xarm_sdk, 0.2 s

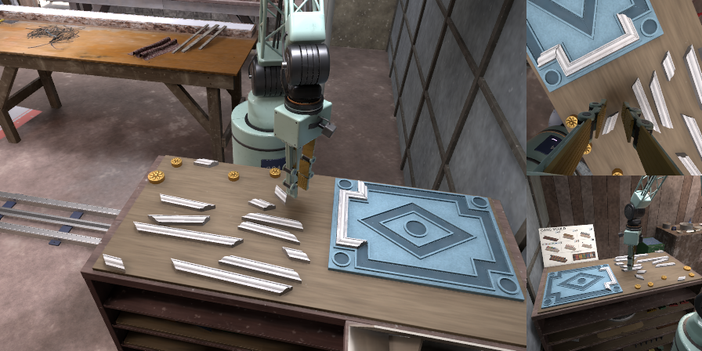R 541 -72 100, 2 1 -100, 48 -88 0, 34. Base. Camera 1277 -378 786, -74 21 -64, 26 96 1
arm.set_servo_cartesian([540.9, -71.8, 100.0, 180.0, -1.0, 28.9])
arm.set_gripper_position(165)
base.move(0.0, 0.0, 0.0)

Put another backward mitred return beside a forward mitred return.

arm.set_servo_cartesian([503.1, -91.5, 88.7, 180.3, 0.1, 21.7])
base.move(-0.1, -0.2, 0.0)
